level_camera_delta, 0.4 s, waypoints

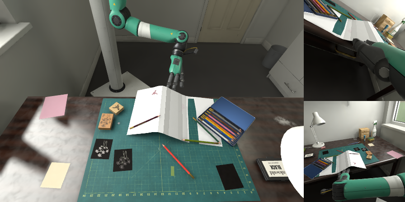R 148 619 654, -6 99 -16, -32 -17 -93, 35, tips 72 128 92, 37 177 120, 6 190 126. Camera 1341, 2 76 65, 100 -3 0

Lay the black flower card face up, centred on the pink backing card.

R500496491500500500499i500500500m500499500
